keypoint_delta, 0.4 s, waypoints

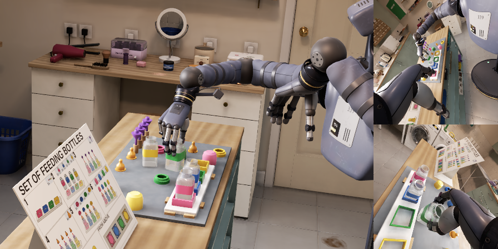R 14 663 1756, -1 100 1, -44 0 -90, 43, tips 15 17 124, 24 75 125, 6 75 125, -10 42 57, -22 42 52. L 285 442 1362, 0 100 0, 36 0 -93, 96, tips 15 12 123, 21 -106 124, 4 -106 125, -13 -107 122, -28 -104 102. Camera 784, 2 32 95, 100 -7 0

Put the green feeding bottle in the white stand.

R560500500485499489522499508t501522495i499489498m499489497r500501499l500500500 L500500500
